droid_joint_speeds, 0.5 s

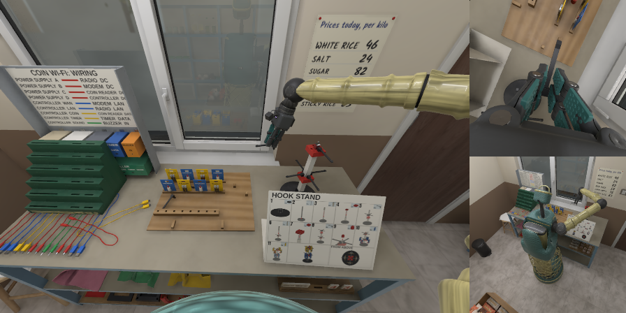R joints 120 41 59 97 -57 -68 -53, 776 -153 336, -2 25 -97, 99 13 1, 13. Torso joints 657. Base. Camera 136 0 772, 77 1 -63, 1 -100 0

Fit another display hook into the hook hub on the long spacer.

[0.16, 0.41, 0.04, 0.00, 0.13, -0.32, -0.38, 1.00, 0.001, 0.000, 0.000, 0.000]
